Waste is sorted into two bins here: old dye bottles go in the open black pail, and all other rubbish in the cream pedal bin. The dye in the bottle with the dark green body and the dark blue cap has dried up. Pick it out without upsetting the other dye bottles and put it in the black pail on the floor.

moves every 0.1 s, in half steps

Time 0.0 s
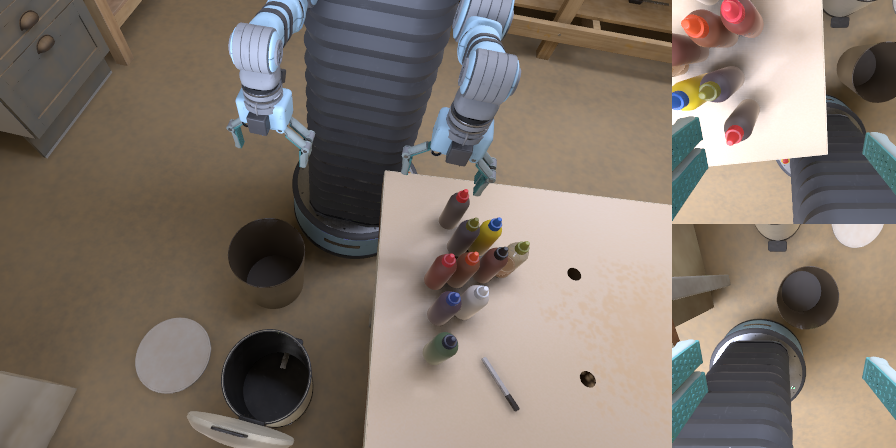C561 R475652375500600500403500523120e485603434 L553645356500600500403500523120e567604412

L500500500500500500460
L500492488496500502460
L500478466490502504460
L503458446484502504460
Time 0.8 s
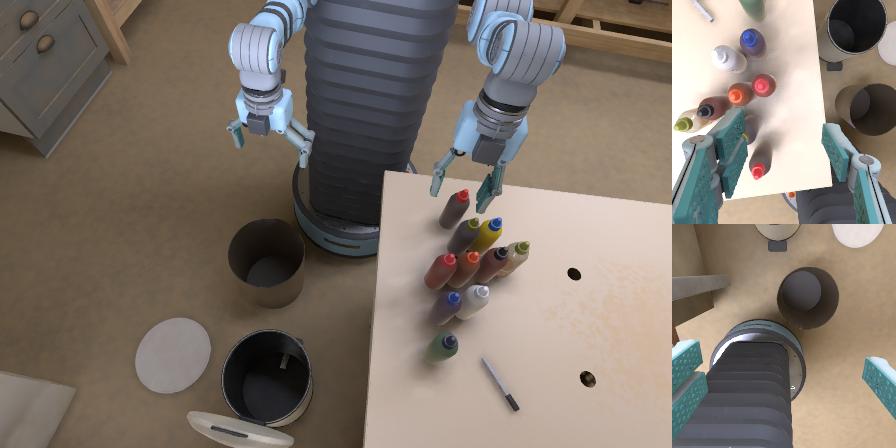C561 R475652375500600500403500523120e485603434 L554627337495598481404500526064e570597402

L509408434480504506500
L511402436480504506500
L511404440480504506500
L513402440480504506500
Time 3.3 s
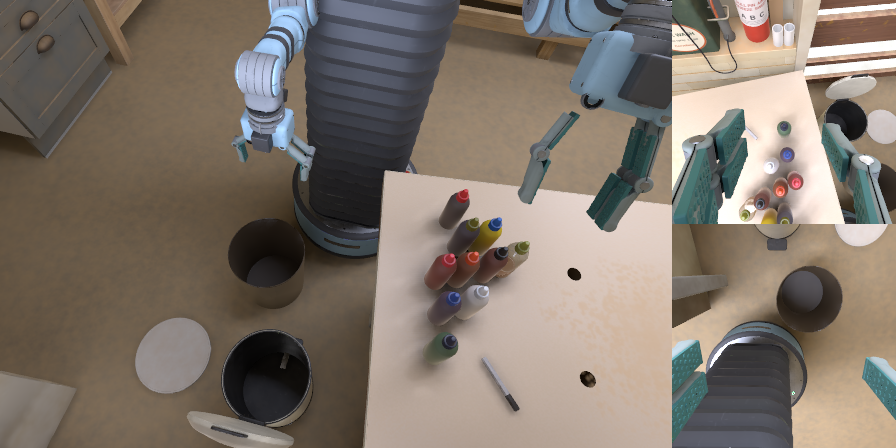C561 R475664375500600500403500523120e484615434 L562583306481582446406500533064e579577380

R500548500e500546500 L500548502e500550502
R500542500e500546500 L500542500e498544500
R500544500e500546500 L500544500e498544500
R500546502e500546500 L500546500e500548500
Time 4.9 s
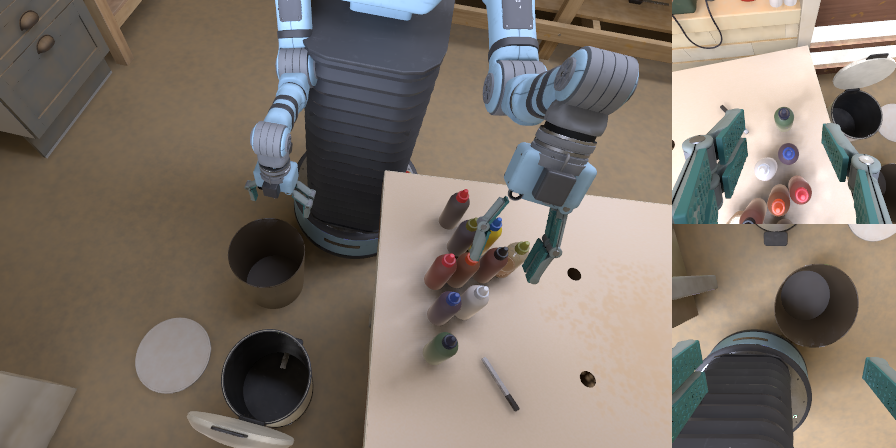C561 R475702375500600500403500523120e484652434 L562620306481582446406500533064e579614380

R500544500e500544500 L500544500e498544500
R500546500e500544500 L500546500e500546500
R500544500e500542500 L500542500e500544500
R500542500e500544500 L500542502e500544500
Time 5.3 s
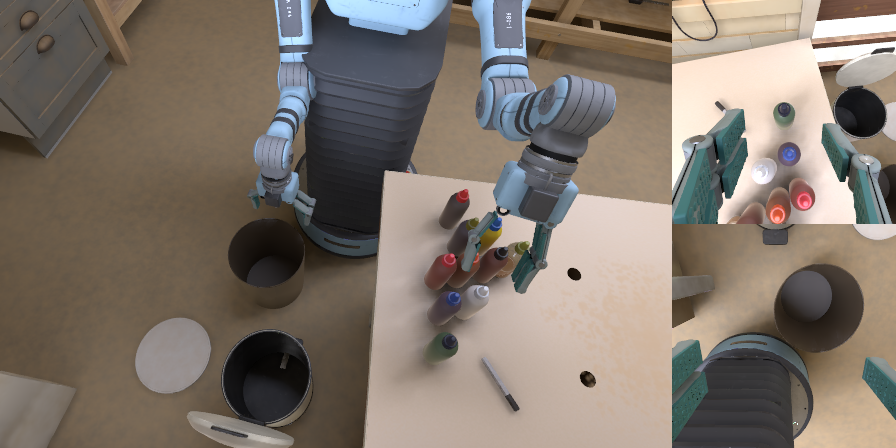C561 R475711375500600500403500523120e484661434 L562629306481582446406500533064e579623380

R500542500e500544500 L500542500e498544500
R500544500e500546500 L500544500e498546500
R500546500e500546500 L500546500e498548500
R500546500e500546500 L500546500e500548500
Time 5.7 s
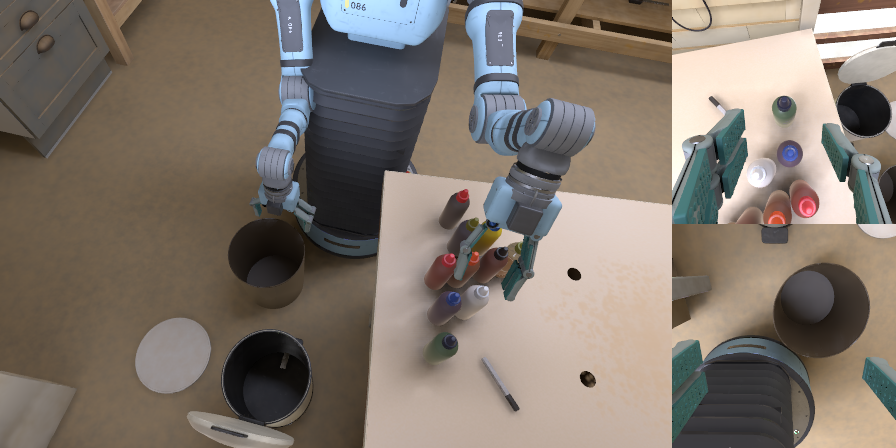C561 R475720375500600500403500523120e484670434 L562638306481582446406500533064e579632380

R500546500e500546500 L500546500e500546500
R500542502e500546500 L500542502e498544500
R500538502e500546500 L500538502e498540498
R500530500e500540498 L500528500e498532498
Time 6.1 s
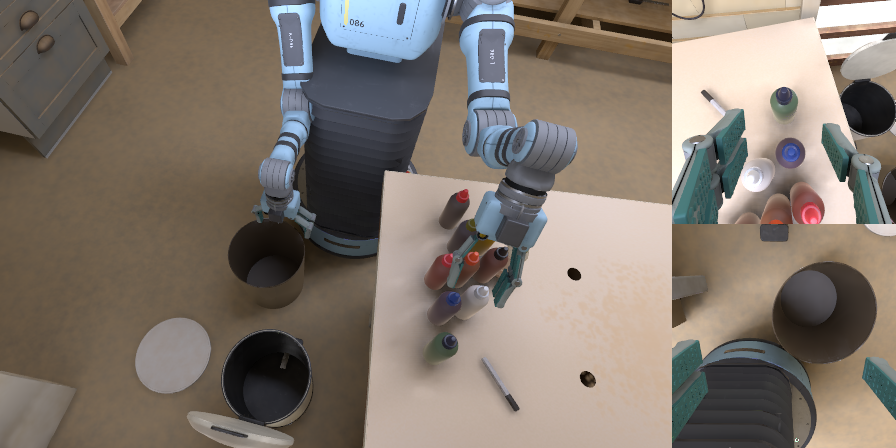C561 R475729375500600500403500523120e485680434 L562647306481582446406500533064e579642380

R500522500e500526498 L500522500e498524498
R500512500e500514500 L500514500
hold
hold
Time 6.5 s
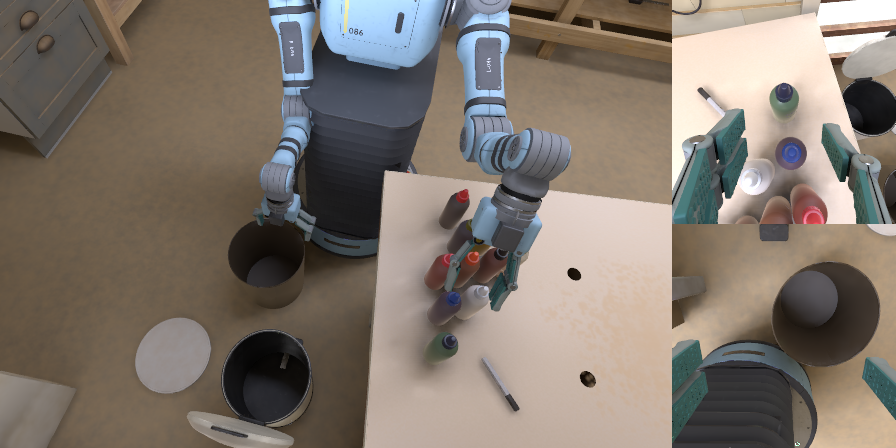C561 R475732375500600500403500523120e485683434 L562650306481582446406500533064e579645380

R500502500
hold
hold
L494520488
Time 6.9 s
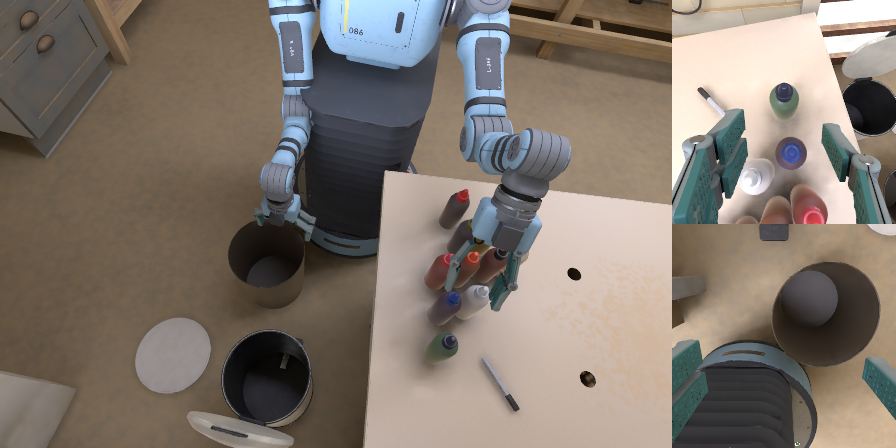C561 R475732375500600500403500523120e485683434 L562650306481582446406500533064e579645380

L490542474
L485564460
L483574452
L483578450
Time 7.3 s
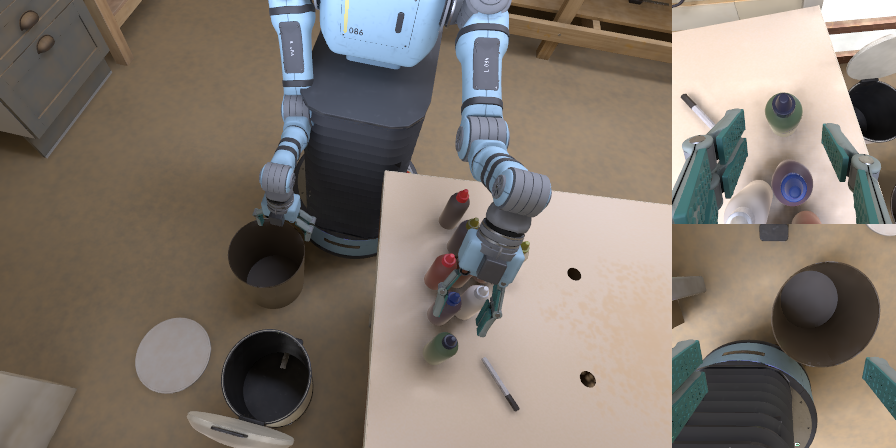C561 R475732375500600500403500523120e485683434 L558664297481583447406499533064e577645380

L483576452
L487562462
L488546470
L492528482
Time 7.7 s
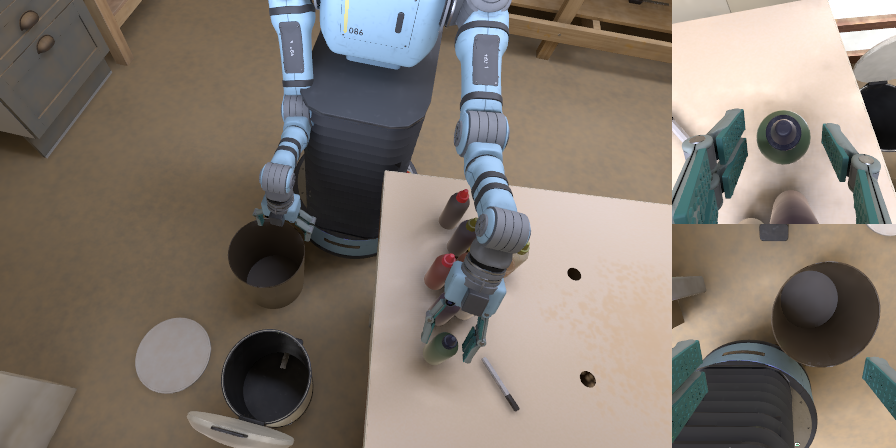C561 R475732375500600500403500523120e485683434 L556675290481582447406499533064e574641379

L496516488
L498508494
hold
hold
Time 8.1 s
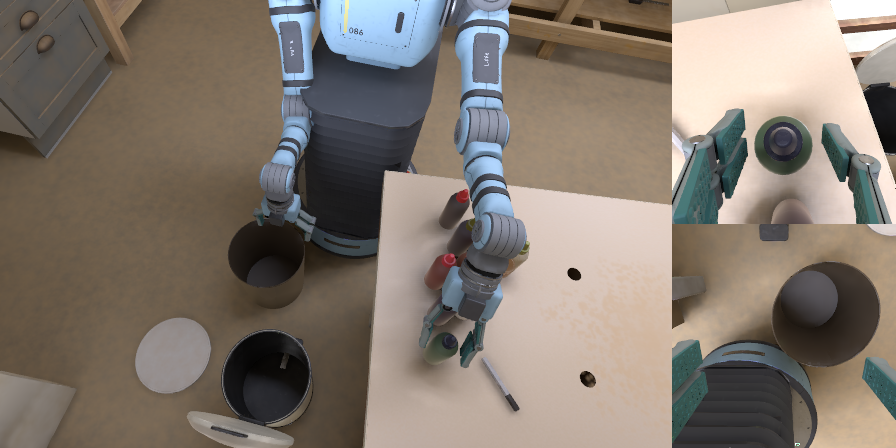C561 R475732375500600500403500523120e485683434 L555677289481582446406500533064e574639379

hold
R500500500500500500460 L500500500500500500475
R500500500500500500460
R500500500500500500460
R500500500500500500465
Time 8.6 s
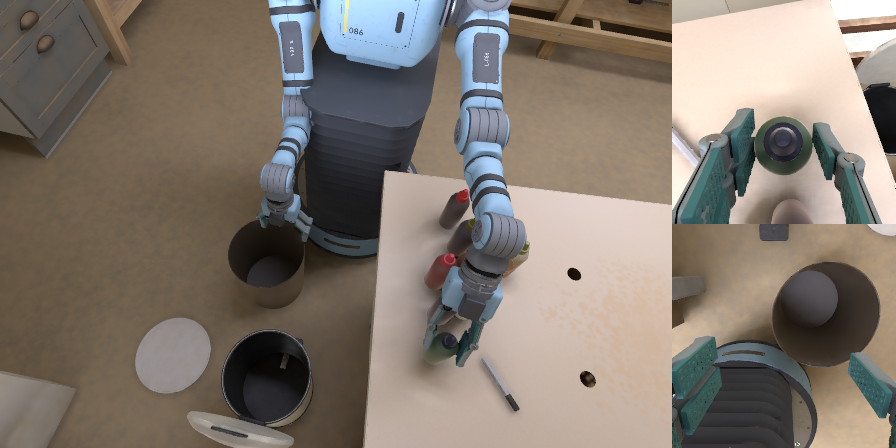C561 R475732375500600500403500523103e485683434 L555677288481582446406500533048e574639379

hold
hold
R498494496500498498500 L500490500500500500495
R492486488498494492500 L500474500
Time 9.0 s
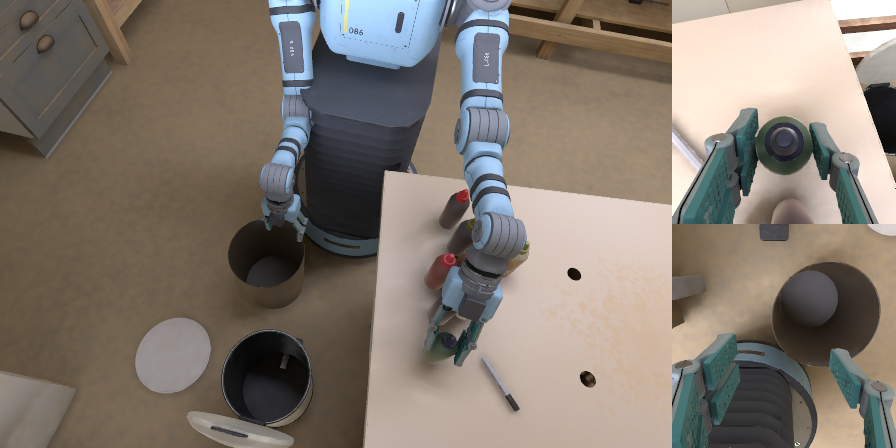C561 R475731375500600500403500523076e484683433 L555677288481582446406500533042e574638379

R490474480496488488500 L496452504
R490462472494482486500 L490436508502500502500
R496452468490478484500 L472432520508500506500
R502446468484474484500 L445440535514502510500
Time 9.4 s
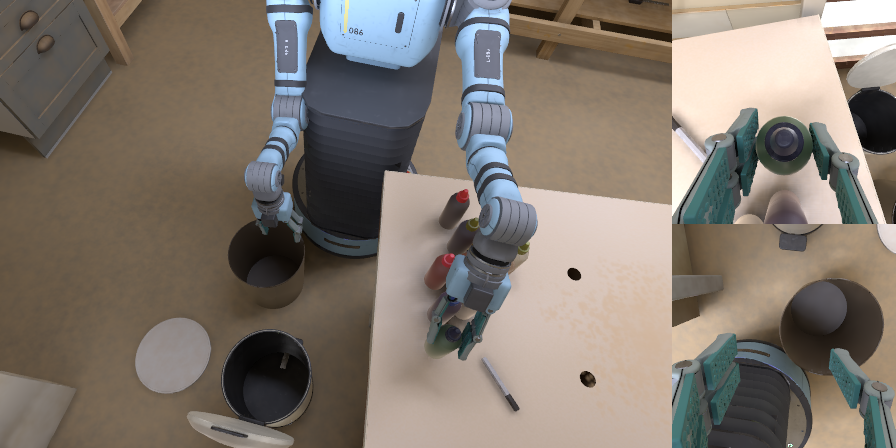C561 R473724369510599497401510511076e478680429 L553665290479583448406497533042e573633378

R510444468480472486500 L425462549520502514500
R516444470478472488500 L413486557524502516500
R518446472478474490500 L411508561526504518500
R522446474476474492500 L411524563528504518500
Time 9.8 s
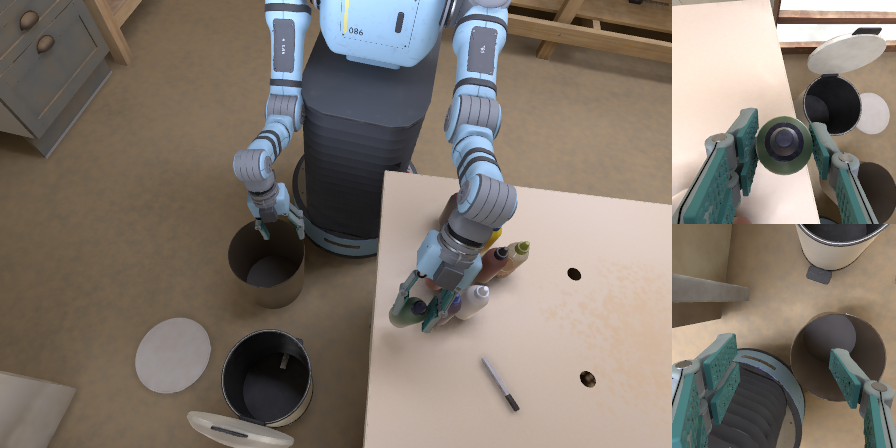C561 R476713363520597485402519490076e476678427 L537661301470587461407483533042e566632379

R524448474474474492500 L417536563528504516500
R526448474474474494500 L421544563528504516500
R530450474474474494500 L425554563528504514500
R534454472474474494500 L431562561526502512500
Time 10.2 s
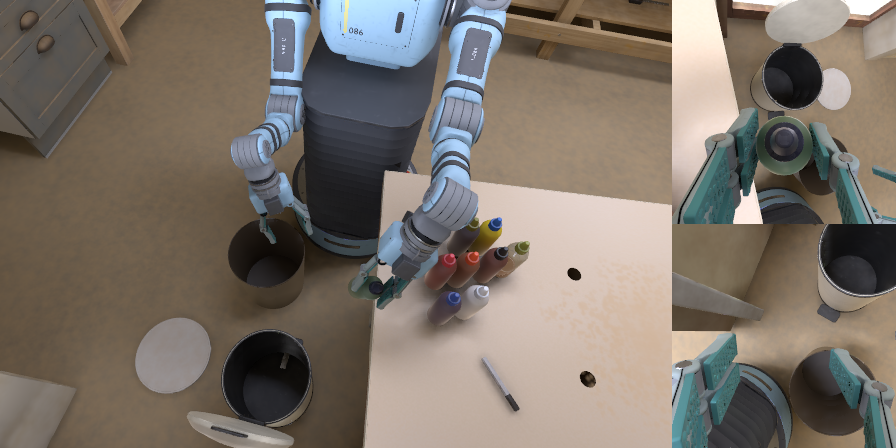C561 R481702358528592473407519469076e476677425 L521670313460589478410467530042e560636381

R536462469472474494500 L437568561524502512500
R539472465472476494500 L443572561524502512500
R545490463474478492500 L449572559522502510500
R549516459476480492500 L455568555520502508500
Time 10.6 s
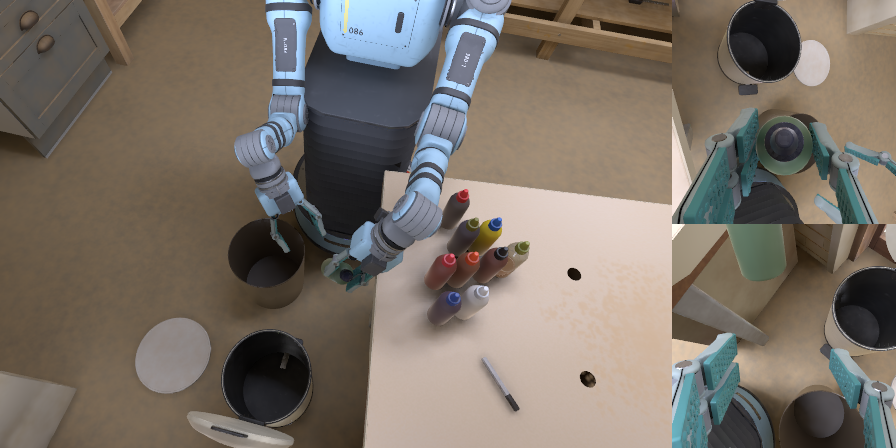C561 R489697351538584462415516449076e478676424 L509684325453588493414456525042e556645385

R545536461480486494500 L463554547516502506500
R536546467484492496500 L471542538512502506500
R526544472490498498500 L482526526508500504500
R520536480494500498500 L492512512
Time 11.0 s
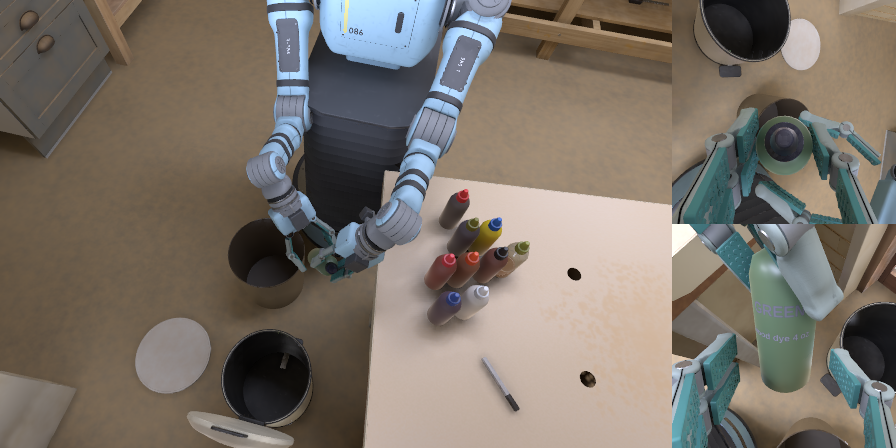C561 R497704343544579457420513442076e481677425 L502693333450586501416451521042e554651388

R512524488
R504510496
hold
hold
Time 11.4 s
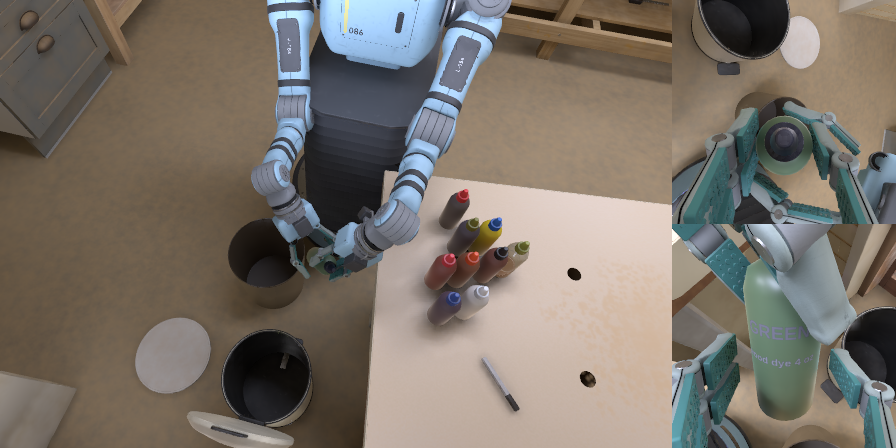C561 R499707342544578456420512442076e482676425 L502694333450586501416450521042e553651388

hold
R500502500498500500462
hold
hold
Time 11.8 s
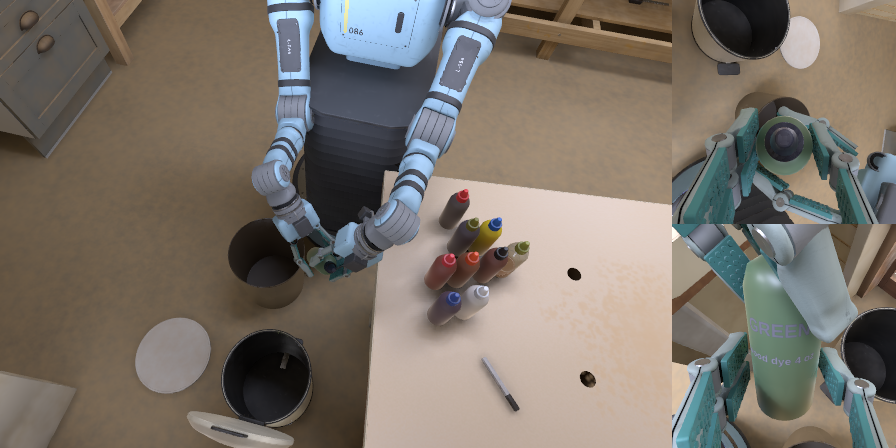C561 R499708342544578455420512441050e482677425 L502694333450586501416450521042e553651388

hold
hold
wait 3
L500500500500500500521
hold
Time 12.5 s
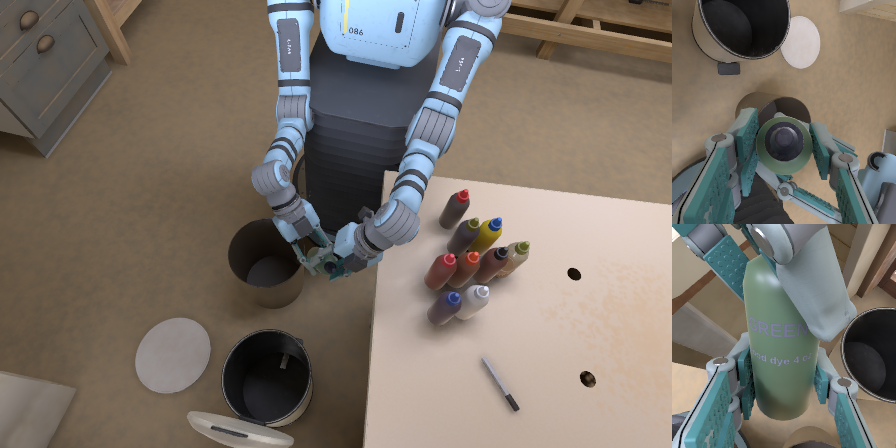C561 R499708342544578455420512442041e482677425 L502694333450586501416451521046e553651388

hold
hold
hold
hold
R496504504502500502500 L508486500502502500500
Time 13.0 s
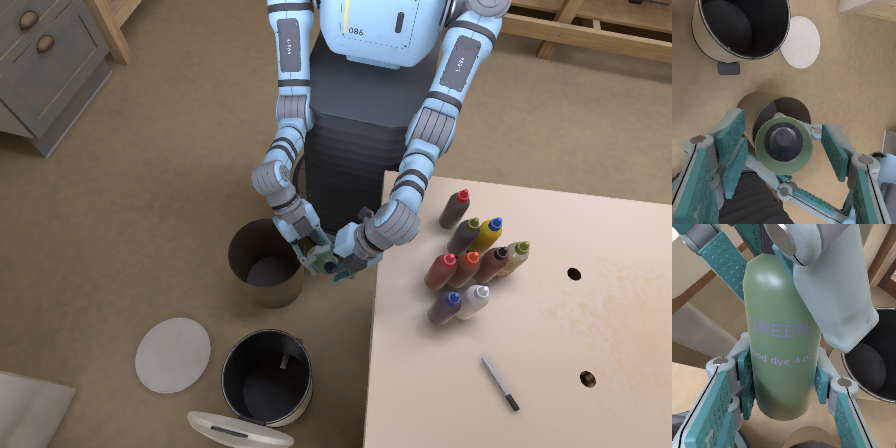C561 R499708342544578455420512442041e482677425 L502694333450586501416451521063e553651388

R490514508504500504500 L522462500
R482532516506498508500 L532436498504502498500
R472550524508498510500 L534416498506504494500
R464568533510496514500 L526404498508506494500
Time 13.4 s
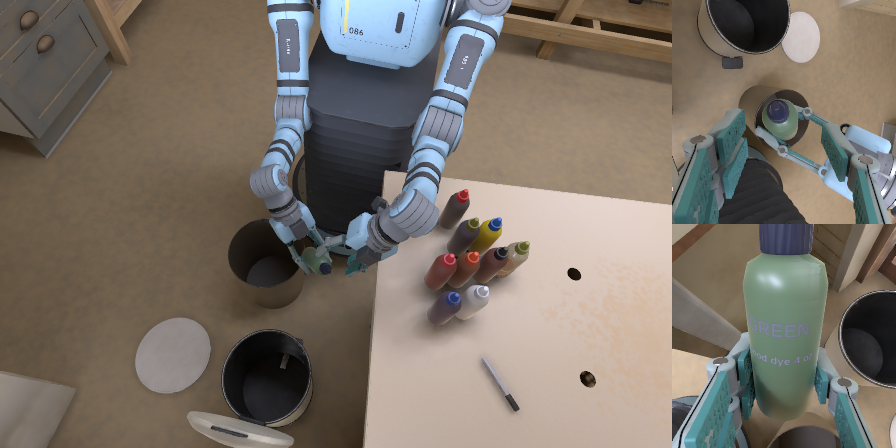C561 R494716345540582460420510441041e481678427 L508680333452587505415452521063e556647385

R455584543514496520500 L514402498508504494500
R449588547514496524500 L504410500506504494500
R447590549516494524500 L498418502504502494500
R447592551516494524500 L498430504502502496500
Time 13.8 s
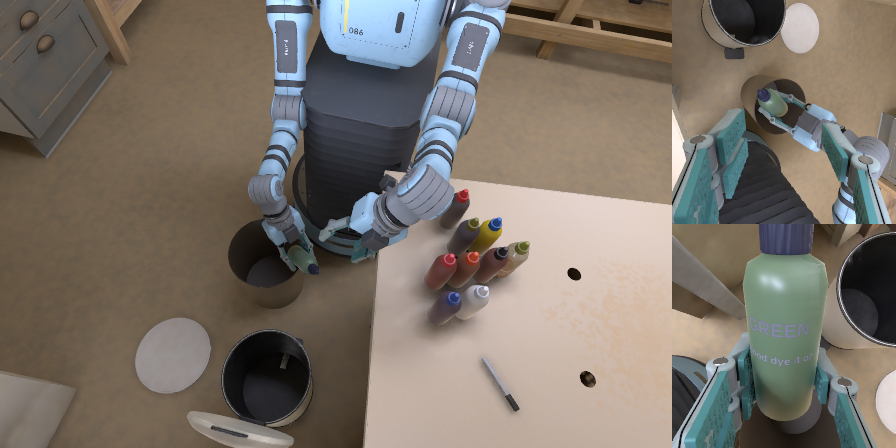C561 R485732354530590469421505439041e478682431 L509664333455589509414454521063e555630382

R449588553516494524500 L498450502
R451586555516494524500 L500468502502500498500
R449588557516494524500
R447586559514494526500
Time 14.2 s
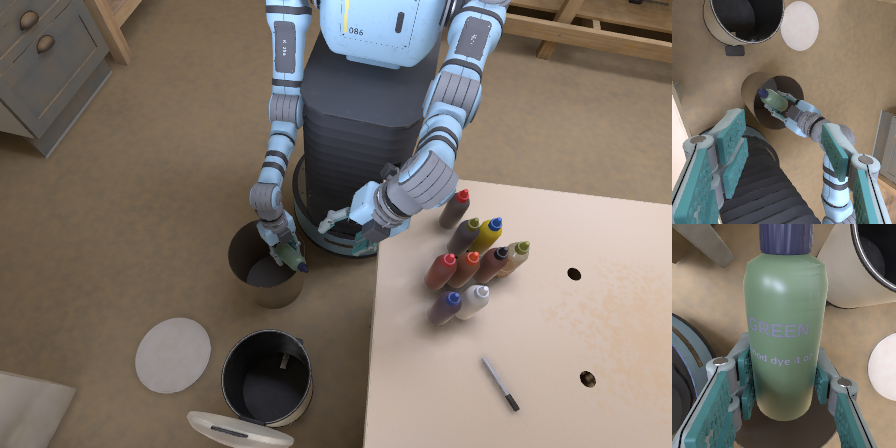C561 R473753366513597482424498435041e476684434 L509657333456589510413455521063e555622381

R447582561514494526500 L500500500
R449580563512492524500
R447580565512492524500
R449574567512492524500
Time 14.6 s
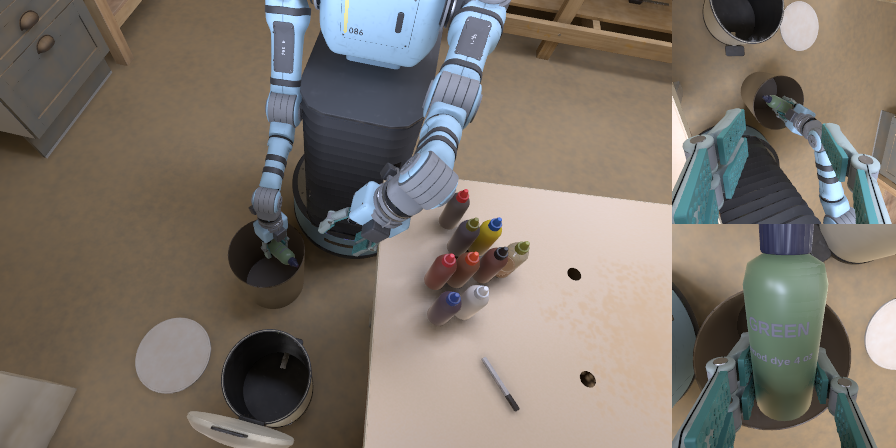C561 R463770379497600491429492430041e474686437 L509657333456589510413455521063e555622381

R447574571510490524500
R451566567508490522500
R455560567508492520500
R463546557506492516500
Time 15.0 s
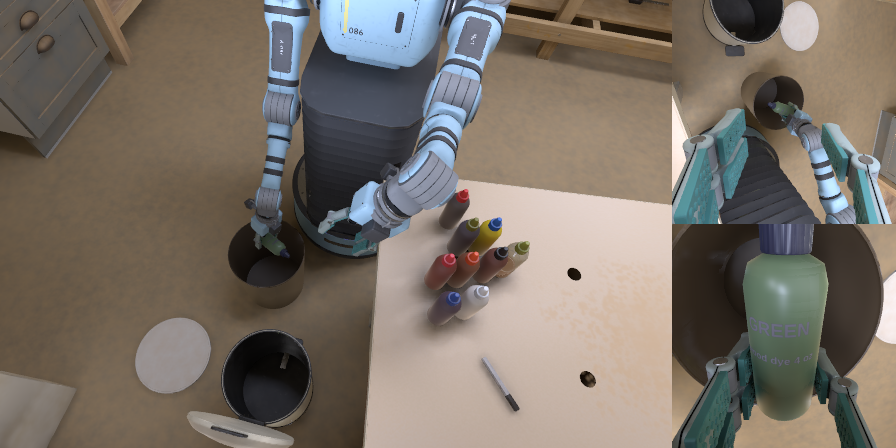C561 R453784393483598496435486425041e472687439 L509657333456589510413455521063e555622381

R469536548504492512500
R480522532502496508500
R492508514
R498500504
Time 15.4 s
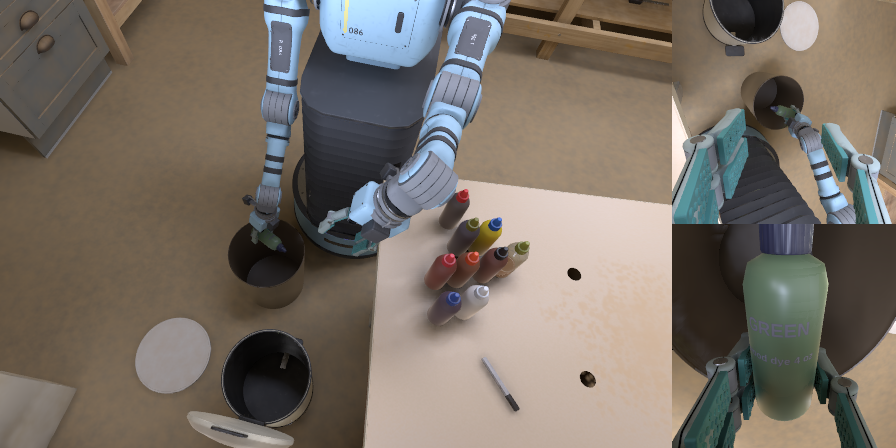C561 R449787399478598497438484423041e471687440 L509657333456589510413455521063e555622381

R500500500
hold
hold
hold
R500502498e500506502 L500504500
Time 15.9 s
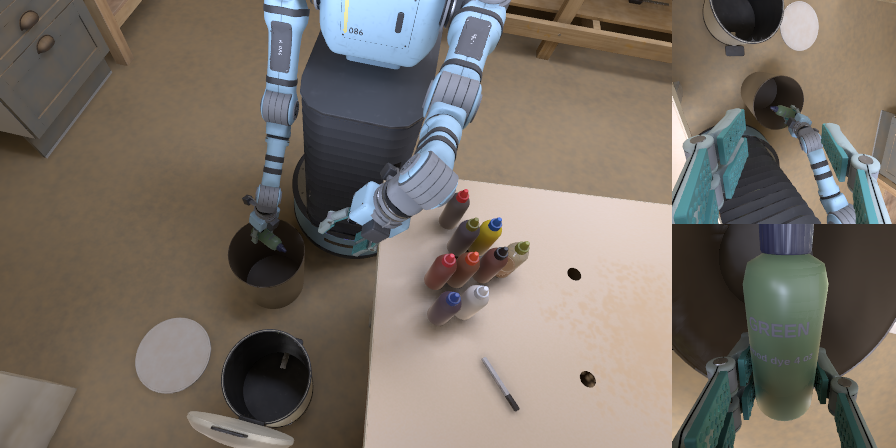C561 R449788399478598497438484423041e471687440 L509657333456589510413455521063e555622381

R500512500e500516502 L500514500e500518500
R500530500e500530502 L500528500e500534500
R500544500e498536490 L500544500e500546500
R500558498e489518456 L500556500e500558500
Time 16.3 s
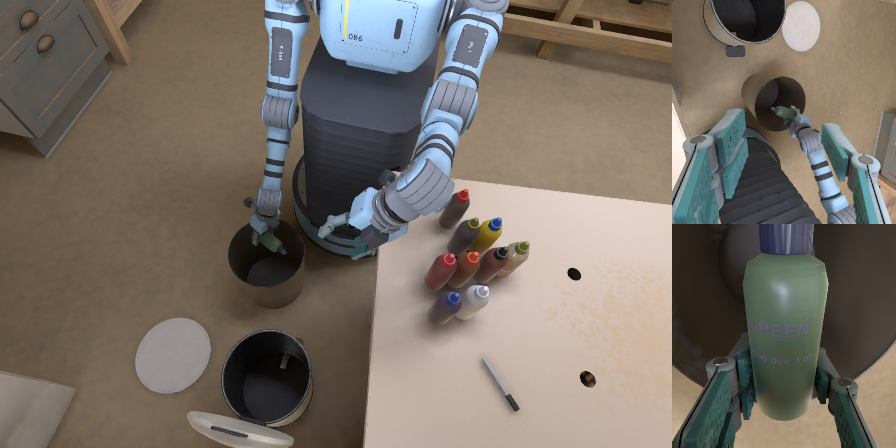C561 R449793399478598497438484423041e471692439 L509663333456589510413455521063e555628381

R500556498e491524462 L500554500e500556500
R500548498e496538486 L500550500e500550500
R500546498e500546500 L502544502e500546500
R500546500e500548500 L502544502e500548500
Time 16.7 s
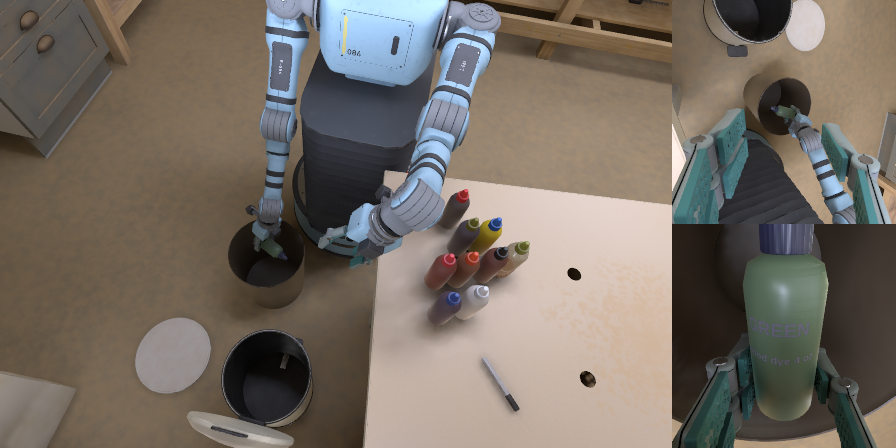C561 R449804399479598497438484423041e469698435 L509673333456589510413455521063e555639381

R500548500e500546500 L500546500e500548500
R500546498e500544500 L500546500e500546500
R500544498e502552510 L500544500e500544500
R500534498e511570542 L500534500e500536500
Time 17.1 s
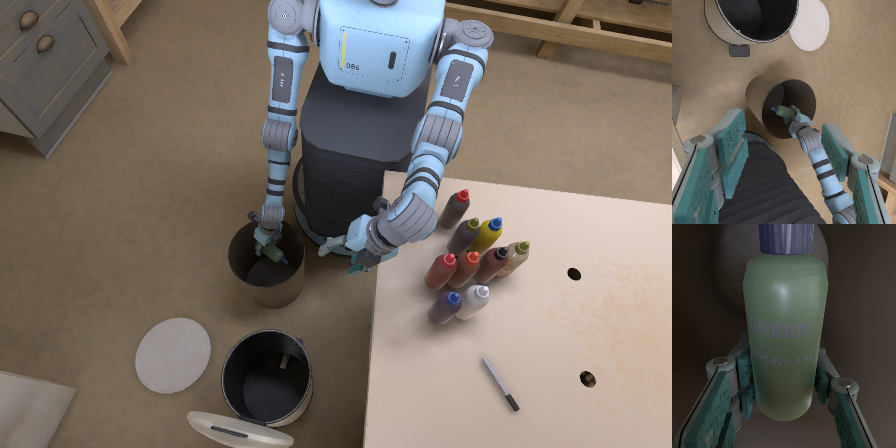C561 R449813399479598497438484423041e470709435 L509683333456589510413455521063e555648381

R500520500e511556542 L500518500e500520500
Re506526522
hold
hold
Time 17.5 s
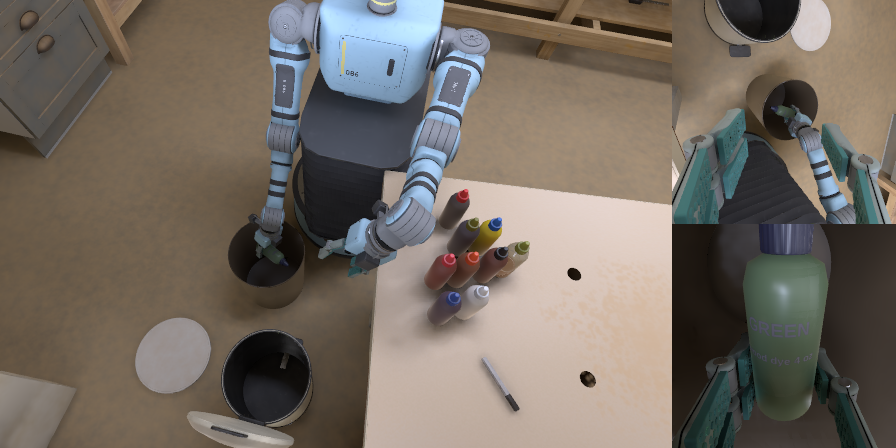C561 R449816399479598497438484423041e471716440 L509685333456589510413455521063e555650381

hold
hold
R500500500500498500534
hold
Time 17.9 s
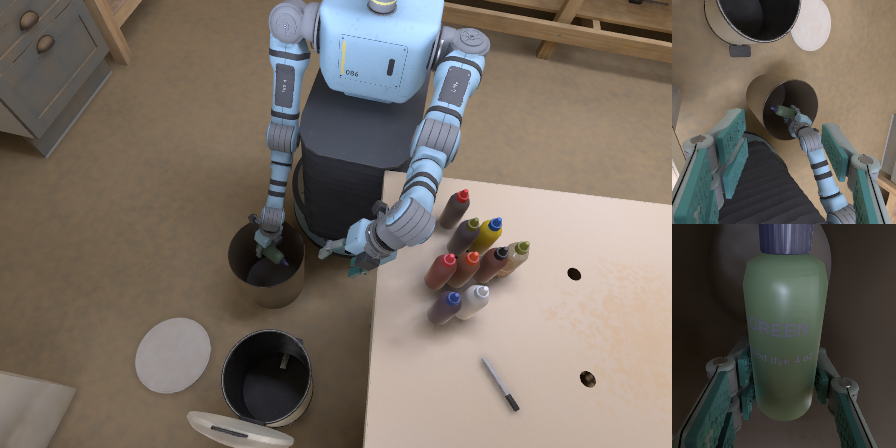C561 R449816399478598497439484423044e471716440 L509685333456589510413455521063e555650381

R500500500500500500500
hold
hold
hold
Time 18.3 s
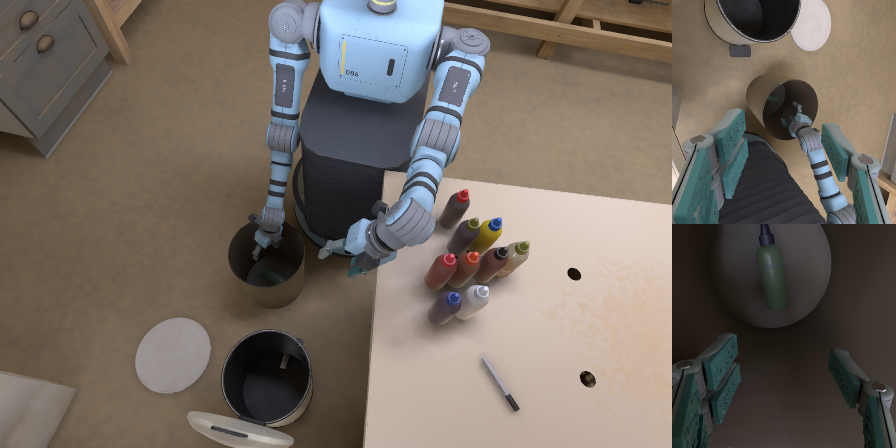C561 R449816399478598497438484423075e471716440 L509685333456589510413455521063e555650381

R500492500
R500478500
R500458500
R500434500
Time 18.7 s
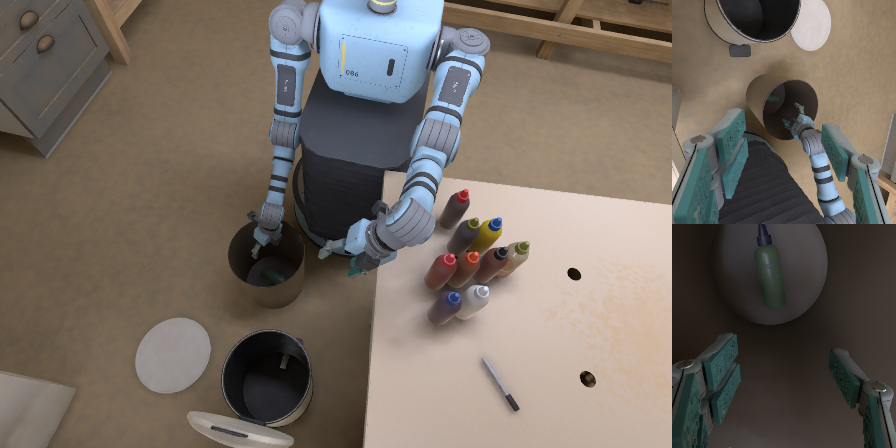C561 R449810398479598497438484423075e472719447 L509685333456589510413455521063e555650381

R500426502
R500450502
hold
hold
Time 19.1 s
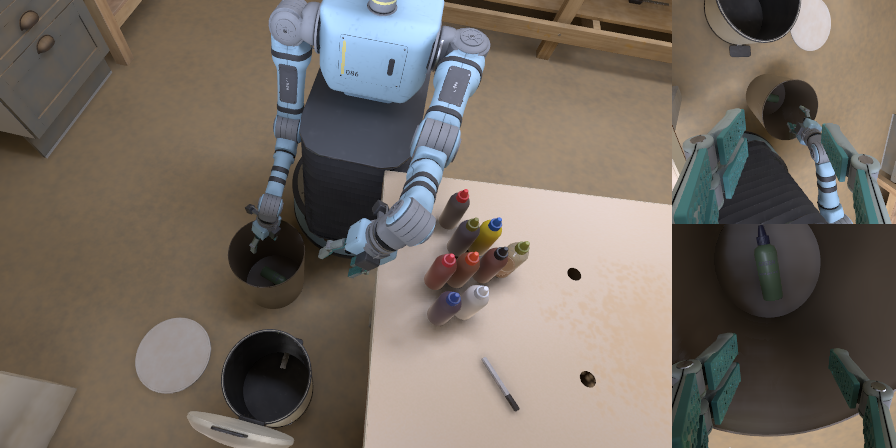C561 R449801399479598497438484423075e474722455 L509685333456589510413455521063e555650381

hold
hold
R492474494
R480448488
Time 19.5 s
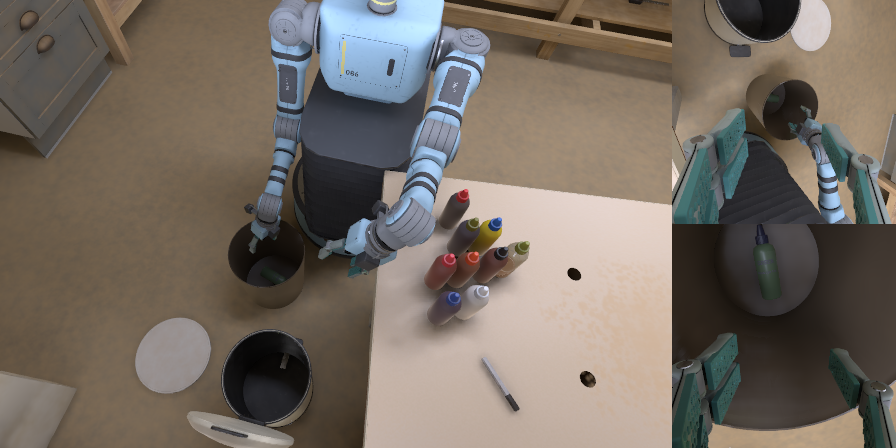C561 R448798398479598497438484423075e474722455 L509685333456589510413455521063e555650381

R470426482
R464418479
R462410475
R464412477
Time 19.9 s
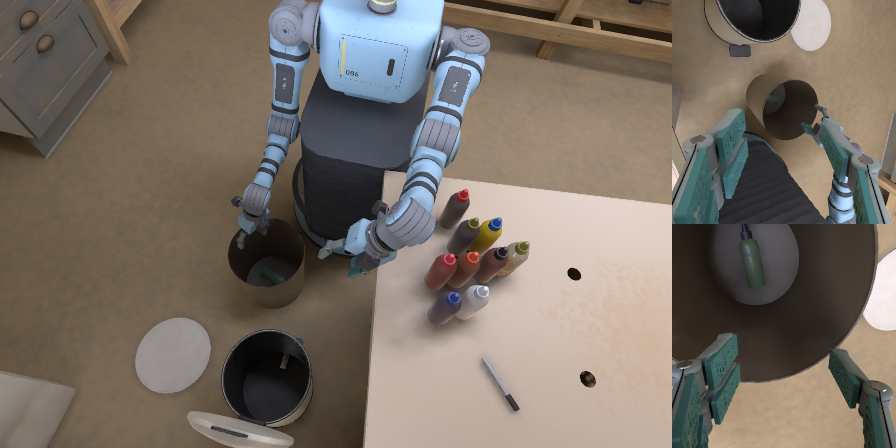C561 R442781394479598496438484423075e470721454 L509685333456589510413455521063e555650381

R468426482
R476444486
R486468490
hold
